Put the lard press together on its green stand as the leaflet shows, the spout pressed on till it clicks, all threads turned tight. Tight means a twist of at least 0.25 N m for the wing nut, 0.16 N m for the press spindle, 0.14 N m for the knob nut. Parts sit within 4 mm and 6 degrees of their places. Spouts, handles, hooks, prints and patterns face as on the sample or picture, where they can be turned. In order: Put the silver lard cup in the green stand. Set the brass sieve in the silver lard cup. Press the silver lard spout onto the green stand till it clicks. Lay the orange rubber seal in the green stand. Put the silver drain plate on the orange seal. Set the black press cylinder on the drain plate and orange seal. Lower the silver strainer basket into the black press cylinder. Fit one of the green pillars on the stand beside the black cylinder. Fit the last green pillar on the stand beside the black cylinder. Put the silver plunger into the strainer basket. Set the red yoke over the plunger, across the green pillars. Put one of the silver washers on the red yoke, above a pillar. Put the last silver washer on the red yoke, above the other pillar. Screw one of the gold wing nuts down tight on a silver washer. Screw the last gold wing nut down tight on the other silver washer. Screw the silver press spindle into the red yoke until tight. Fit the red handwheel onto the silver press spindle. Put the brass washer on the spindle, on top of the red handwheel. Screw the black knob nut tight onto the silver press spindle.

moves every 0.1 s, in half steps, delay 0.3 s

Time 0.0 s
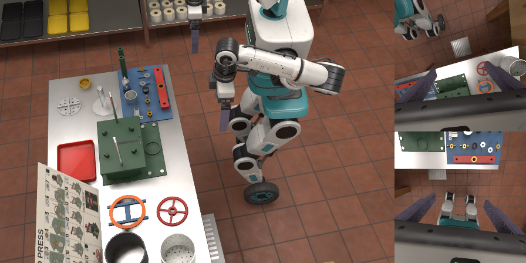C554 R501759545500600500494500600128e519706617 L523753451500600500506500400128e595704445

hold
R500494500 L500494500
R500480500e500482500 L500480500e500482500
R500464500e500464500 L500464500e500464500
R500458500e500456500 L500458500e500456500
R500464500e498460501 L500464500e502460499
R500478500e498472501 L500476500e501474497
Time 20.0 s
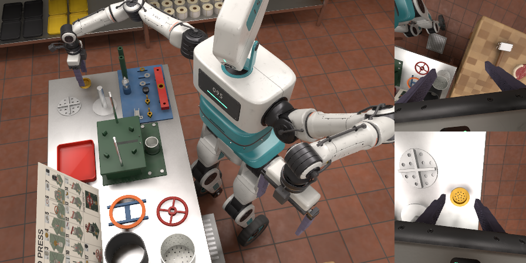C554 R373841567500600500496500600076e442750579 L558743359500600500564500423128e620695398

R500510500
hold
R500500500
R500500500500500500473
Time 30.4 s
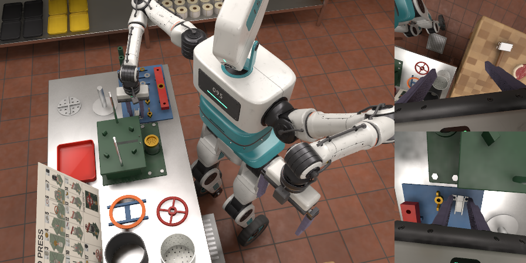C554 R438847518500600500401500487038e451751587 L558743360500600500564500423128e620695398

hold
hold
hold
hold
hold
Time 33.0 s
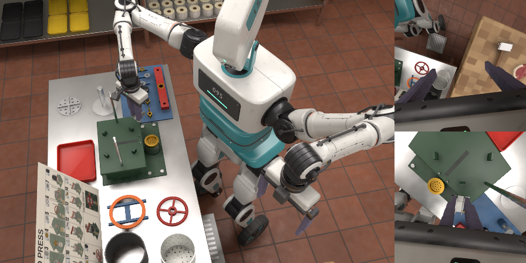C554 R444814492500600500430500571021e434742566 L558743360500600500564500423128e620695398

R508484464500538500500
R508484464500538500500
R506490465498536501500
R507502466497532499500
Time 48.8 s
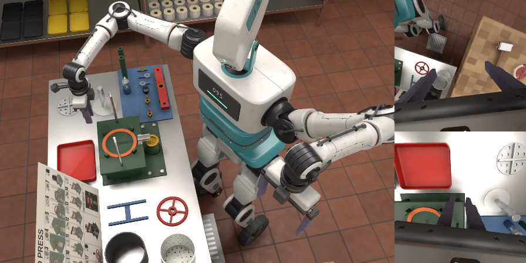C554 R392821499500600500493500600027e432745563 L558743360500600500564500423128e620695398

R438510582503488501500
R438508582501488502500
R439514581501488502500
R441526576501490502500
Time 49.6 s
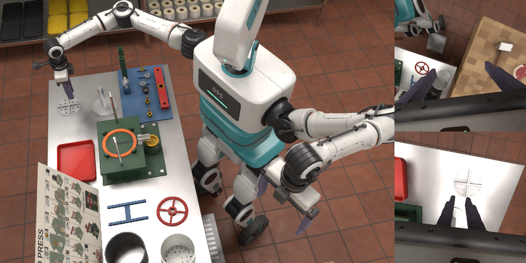C554 R366829534500600499477501597027e433748565 L558743360500600500564500423128e620695398

R500524500
hold
hold
hold
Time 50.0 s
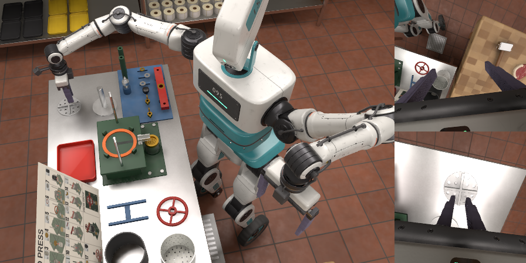C554 R364840536500600500476500597027e431750562 L558743360500600500564500423128e620695398

R499510498502498499500
R499524498
R499536498
R500540500
R500534500
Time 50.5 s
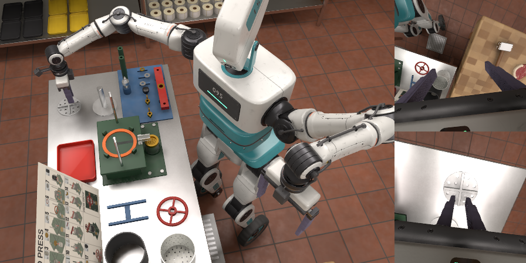C554 R364841536500600501475499597027e431751561 L558743360500600500564500423128e620695398

R500524500
R500512500
hold
hold
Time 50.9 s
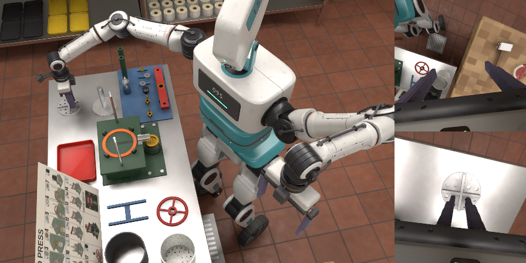C554 R364849536500600501475499597027e430754559 L558743360500600500564500423128e620695398

R500500500500500500473
hold
hold
hold
hold
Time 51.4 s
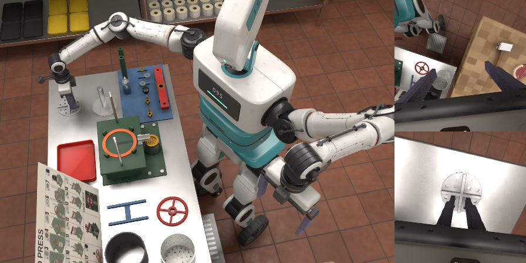C554 R364850536500600501475499597027e430754559 L558743360500600500564500423128e620695398

hold
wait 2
R500480500
R500456500
R500424500
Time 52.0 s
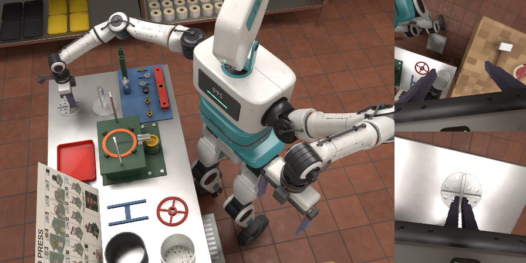C554 R364850536500600501475499597007e430754559 L558743360500600500564500423128e620695398

R501400497
R504388494
R509388490e510468518
R517392484e509468516
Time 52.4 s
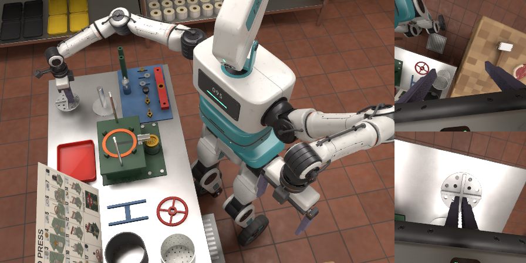C554 R364835536500600501475499597007e432750563 L558743360500600500564500423128e620695398

R528398475e512472517
R539404464
R546412456
R554422448499502498500
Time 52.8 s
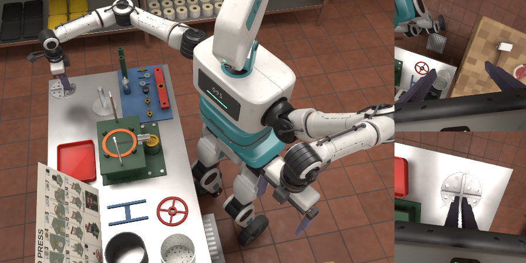C554 R368812532500600501475499597007e434743567 L558743360500600500564500423128e620695398

R561432441
R569442433500502500500
R572452429
R574456429
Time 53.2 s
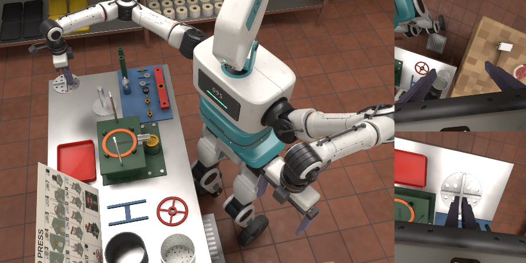C554 R379795522500600501476499597007e436740569 L558743360500600500564500423128e620695398

R575460428497502499500e493480484
R575460428e494472481
R575460428499502498500
R575460428
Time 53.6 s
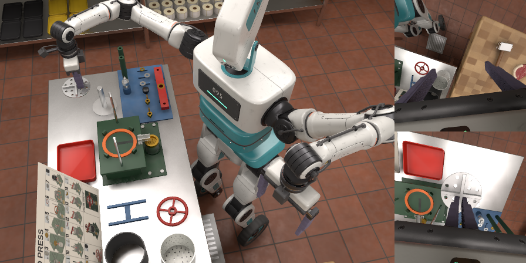C554 R395786506499600501477499597007e435737567 L558743360500600500564500423128e620695398

R575462428
R575472428500502500500
R577486427
R573516431e488480453
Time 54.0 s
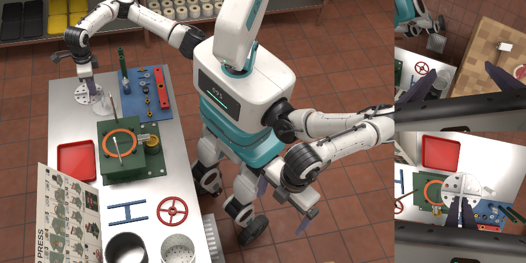C554 R411777491500600501478499598007e432731559 L558743360500600500564500423128e620695398

R565546439e490490461
R546576456497502499500
R529596472
R514606487
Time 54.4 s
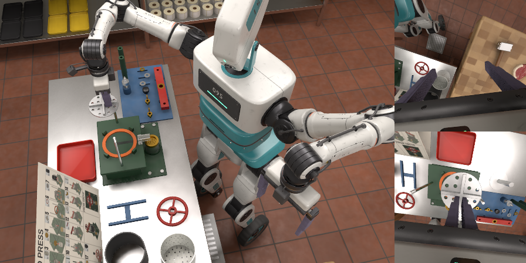C554 R425779478499600502479498598007e430727551 L558743359500600500564500423128e620695398

R505606496
R502604499e493534494
R500598500e494530492
R500576500e495528493
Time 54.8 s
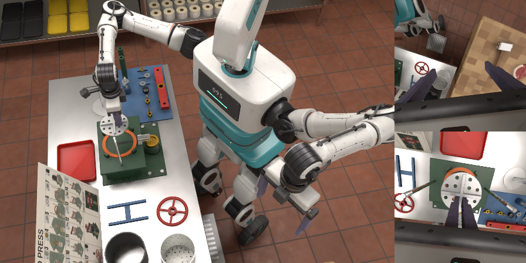C554 R431803472500600501480499598007e427735547 L558743360500600500564500423128e620695398

R500552500e497518493
R500524500
R498504501
hold
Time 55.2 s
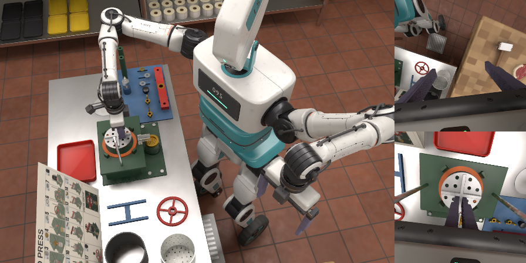C554 R431821472500600501480499598007e426740546 L558743360500600500564500423128e620694398

hold
R502508499
R503518501
R503520501
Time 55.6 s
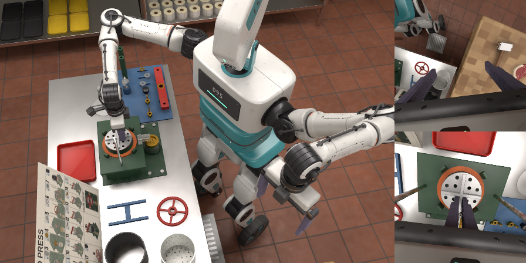C554 R431822472500600501480499598007e426741546 L558743360500600500564500423128e620695398

R500518500
R500518500
R500516500
R500508500
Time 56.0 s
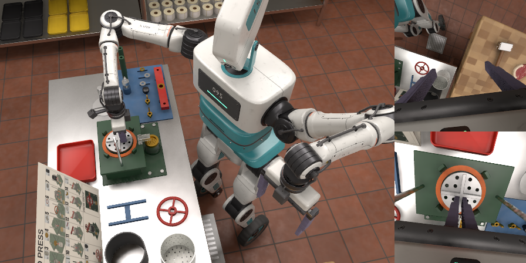C554 R431826472500600501480499598007e425742545 L558743360500600500564500423128e620695398

hold
hold
R500502500500498500512
hold
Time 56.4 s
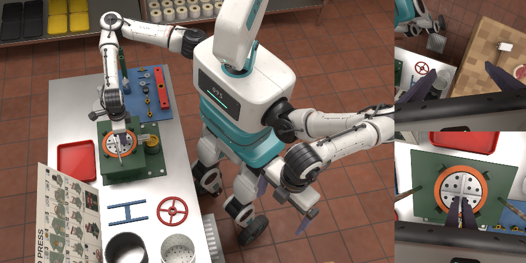C554 R431829472500600501480499598007e425743545 L558743360500600500564500423128e620695398

hold
hold
hold
hold
R500480500
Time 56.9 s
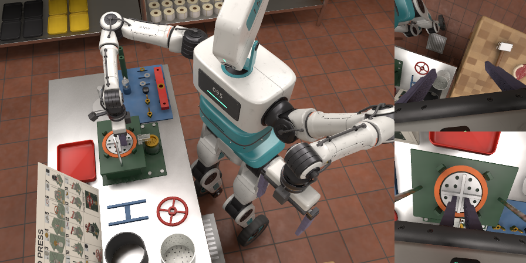C554 R431829472500600501479499598019e425744545 L558743360500600500564500423128e620695398

R500458500
R500430500
R500410500e506466508
R500398500e508456503
R500396500
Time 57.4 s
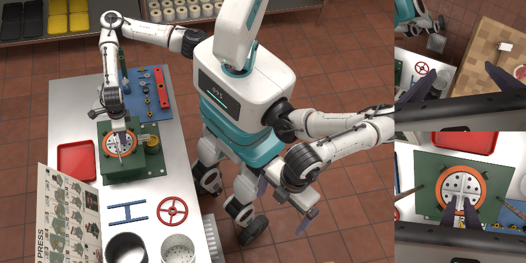C554 R431823473500600501479499598019e426741546 L558743360500600500564500423128e620695398

R500396500
R500396500
R502398499
R500404500
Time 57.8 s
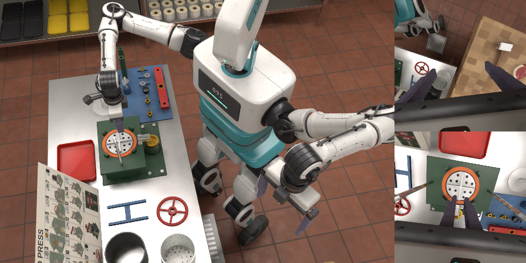C554 R431800472500600500479500598019e427732547 L558743360500600500564500423128e620695398

R500424500
R500448500e507474491
R499476498
R500494500
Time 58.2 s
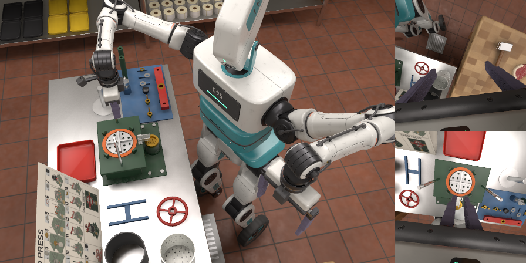C554 R431778472500600500479500598019e429726546 L558743360500600500564500423128e620695398

hold
hold
B500500499
B500500492
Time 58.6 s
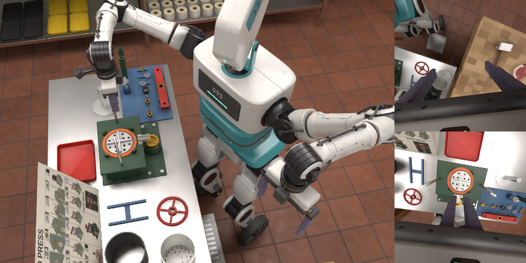C554 R431774472500600501479499598019e429724545 L558743360500600500564500423128e620695398

B500500479
R498500501500502500500 L498500501 B500500464
B501500450
R499500503 L498500501 B502500440
L497500499 B502500433
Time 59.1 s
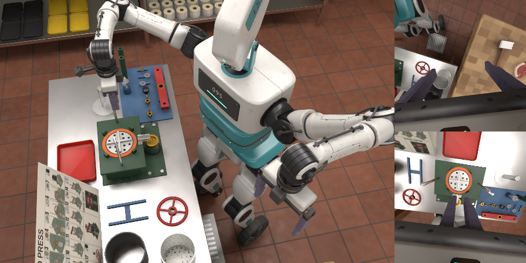C554 R431774477500600501484499599019e433724552 L553743359500600500561500421128e614695394

B501500429
B501500429
B501500433
R500500500 L500500500 B501500441
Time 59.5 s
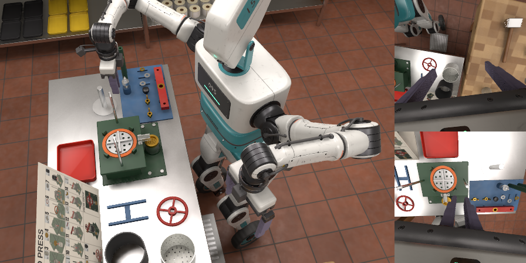C554 R430774500500600501503499600019e447724574 L527743360500600500545500411128e593695382

B501500451
B501500464
L502500499 B501500478
R501500497
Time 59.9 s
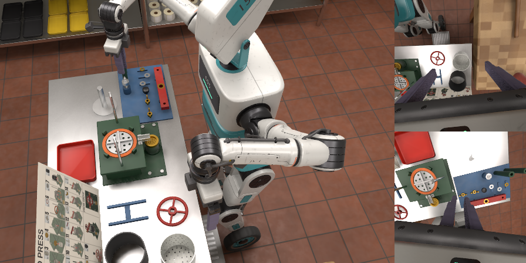C554 R434774522500600500523500597019e464724591 L502743367500600500527500404128e572695376

R500500496 L504500498
hold
hold
hold
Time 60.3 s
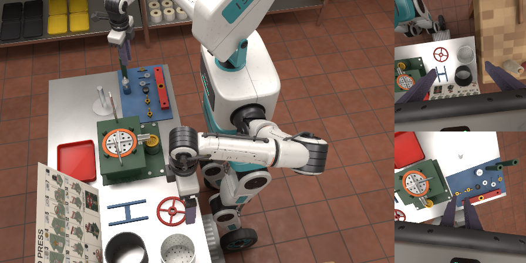C554 R436774529500600500528500596019e468724594 L495743370500600500521500402128e568695375

hold
hold
hold
L502506495
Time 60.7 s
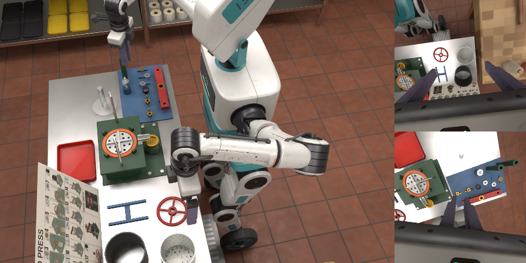C554 R436774528500600501528499596019e468724593 L496743369500600500521500402128e568695375

L506518484500498500500
L512532473502496499500
L514548463504496498500e511544465
L515566459504498498500e511560456
L515582459503498497500e510570452
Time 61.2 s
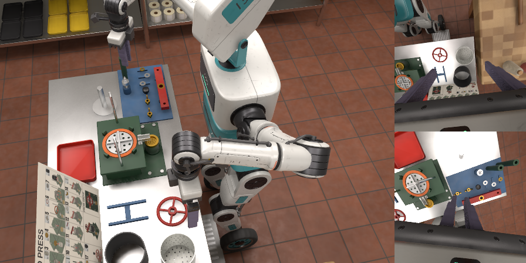C554 R436774528500600500528499596019e468724593 L497747366500600501523501403128e570698372

L510594463503500497500e505578452
L503604472503504497500e499586452
L494612485503508497500e489594455
L484612498501514497500e480598459
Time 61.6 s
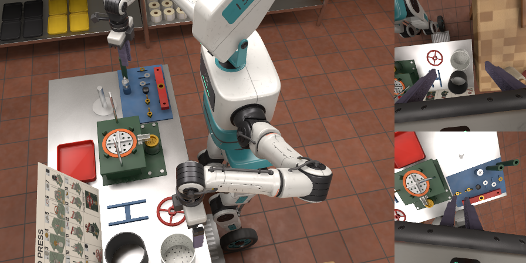C554 R436774528500600500528500596019e468724593 L500764358502600504524503403128e572713362

L473608512499518498500e470596465
L463600525497520499500e459590472
L456590534496520502500e453586477
L452574540497520503500
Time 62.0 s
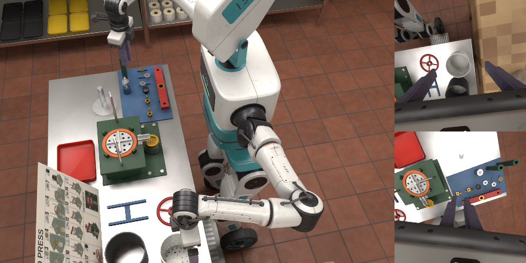C554 R436774528500600500528499596019e468724593 L497788357504600505514504401128e568734353

L453558542496520506500
L460546539496518506500e463546496
L466532532498516505500e469528498
L475520524498510505500
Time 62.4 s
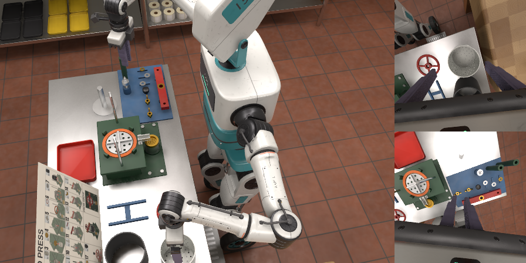C554 R436774528500600501528499596019e468724593 L487805365503600502499502400128e557752350

L489510514499506503500
hold
L498500501
hold
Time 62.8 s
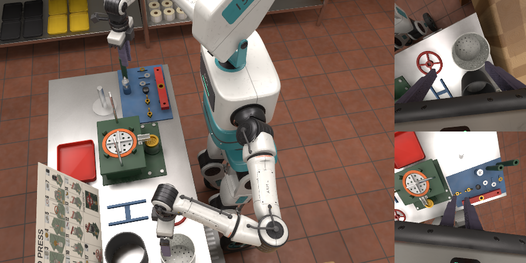C554 R436774528500600501528499596019e468724593 L481810371500600500490500400128e552757350

hold
R492506512 L489500500500506500460
R483512527 L477500501500514500460
R471520548 L460502502500524500460
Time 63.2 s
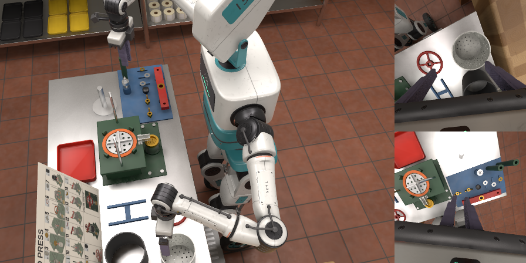C554 R436774528500600501528499596019e468724593 L481810371500600500490500400128e552757350

R462524562 L447504503500532500500
R457528571 L441504506500536500460e435528511
R455530576 L439502505498538501460e439506509
R455530576 L439502505498538501460e443498510
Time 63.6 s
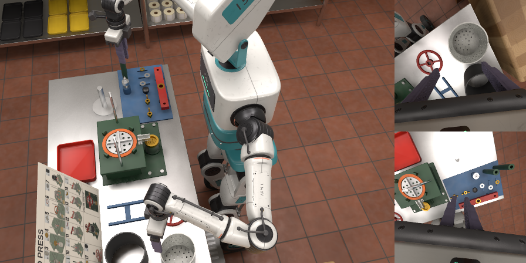C554 R430777538500600500528500596019e470728598 L473811371500600501473501404090e542764351

R454530575 L441504504501536502472e446496511
R455528572 L451512502501530502500e460496509
R460528568 L461522502498522501500e471502508
R470520552 L477532503498514501500
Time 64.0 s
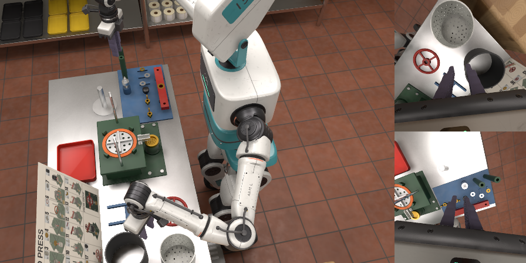C554 R420784554501600500528500596019e474733603 L460812372501600501447501415022e529765353

R480514535 L492538501
R490506517 L499526498
hold
L500500500
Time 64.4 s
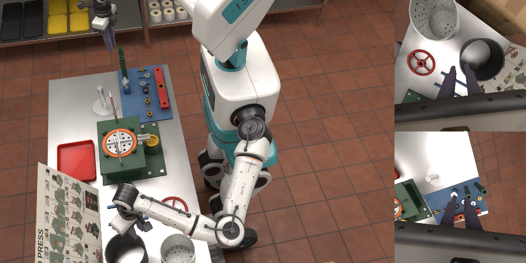C554 R413789566501600500528500596019e475736605 L454818373501600500437500422022e525766355

L500500500
R499500498 L500502500
L500514500501500502500
L501530502
R500500500 L503546501
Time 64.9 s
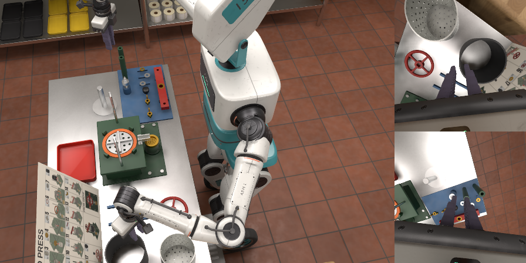C554 R413789567500600501528499596019e476736605 L454819373500600500438500422022e526767355

L500554500
L500546500
L500530500
R500500500498500501500 L500516500
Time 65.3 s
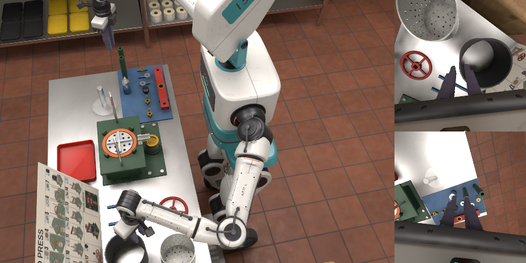C554 R413789566500600501528499596019e475736605 L455828373500600500438500422022e527769355

hold
hold
L500498500500500500478
hold
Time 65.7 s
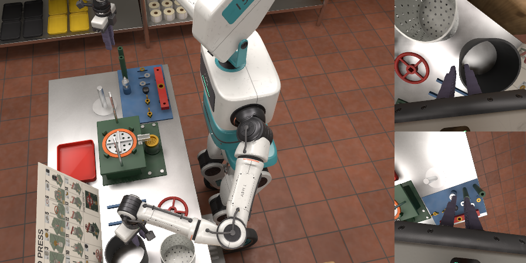C554 R413789566500600500528500596019e476736605 L454833373500600500438500422022e528771355

L500500500
hold
hold
hold
hold
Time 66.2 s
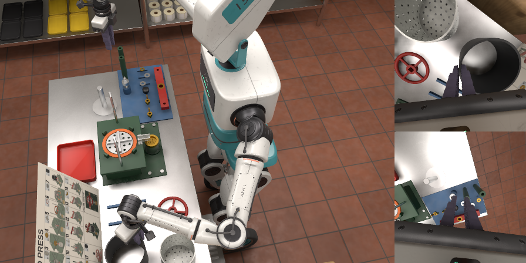C554 R413789566500600500528500596019e476736605 L455832373500600500438500422005e528771355

hold
L500480500
L500456500
L497418499
L493388499
L495370498
L498372501e484444494
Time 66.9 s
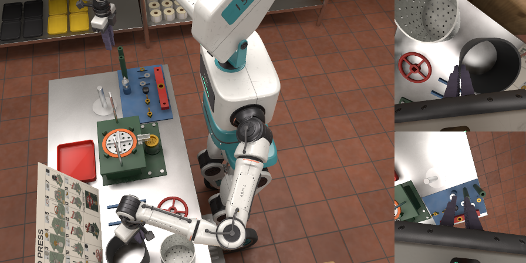C554 R413789566500600500528500596019e476736605 L455828373503600503438504422005e526769355

L498378505495502504500e486428493
L498382512495504504500e489430496
L493382525496510506500e481428502
Re503496501 L491388539496514506500e477428508
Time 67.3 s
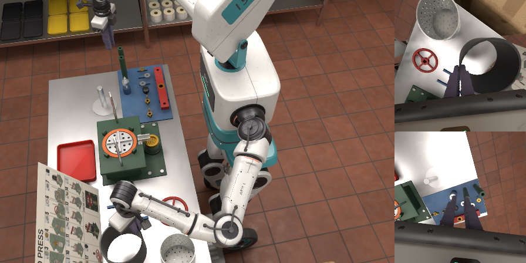C554 R413789566500600500528500596019e476736605 L455803373502600502438503422005e522758354

L490398557496518506500e470432515
L491408569493522505500e471432519
L488420584496526506500e467434525
L486434593496528506500e465442530
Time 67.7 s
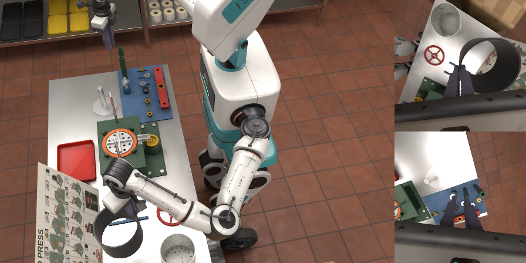C554 R413789566500600500528500596019e476735605 L454780380502600502432503427005e516743356

L484448599496530506500e464440538
L484454603498532505500e468432542
L485460605498534505500e472428547
L485462607497532508500e476424554
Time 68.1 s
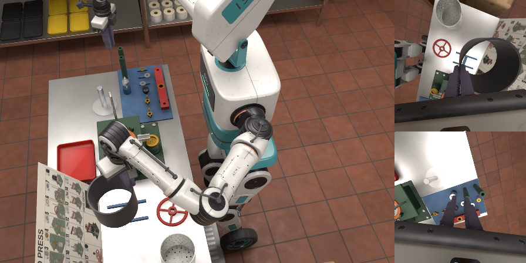C554 R413789566500600500528500596019e476735605 L452766399502600501418502442005e507730364

L487462606497532508500e479426562
L486462604499532507500e472442567
L485464605499532507500e462464569
L483468606499532507500e460474572
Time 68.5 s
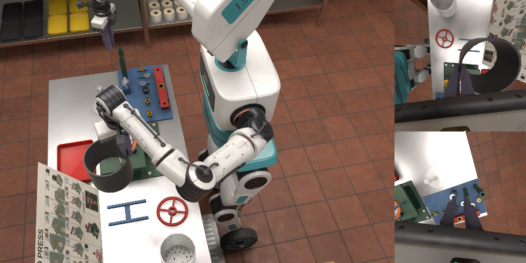C554 R413789566500600500528500596019e476735605 L449760422502600501407503465005e500715376

L485478607499534507500e463480575
L485494607501532506500e464490572
L486522598501530506500e466504563
L488550584501526506500e469516549
